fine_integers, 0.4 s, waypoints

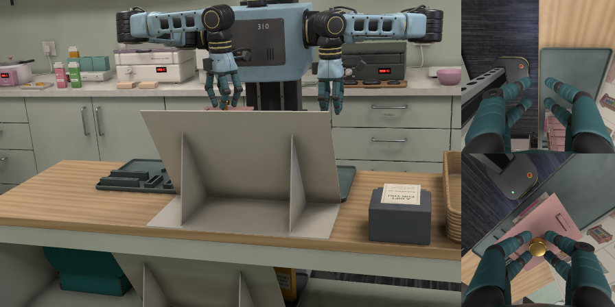R 424 -2 212, 0 0 -100, 63 78 0, 18, tips 18 -17 131, 19 18 131, -19 17 131, -19 -17 131. L 334 270 176, 0 0 -100, 100 0 0, 19, tips 19 18 131, 19 -18 131, -19 -17 131, -19 17 131. Base. Camera 1896 513 555, -90 -31 -30, -30 95 -7
42386,-150,21191,10421,29613,-29,1833,1842,-1695,13136,1857,1758,13066,-1857,1706,13093,-1857,-1746,13084,33397,27040,17565,-22250,-22171,-13,1949,1857,1789,13063,1857,-1780,13127,-1857,-1708,13073,-1857,1724,13093,0,0,0

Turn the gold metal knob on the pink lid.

42352,-180,21222,10473,29596,-42,857,1842,-1095,13036,1857,1358,13066,-1857,1206,13093,-1857,-1346,13084,33385,27056,17565,-22242,-22161,-38,1967,1856,1821,13071,1857,-1770,13132,-1857,-1667,13075,-1857,1735,13087,-23,-3,0
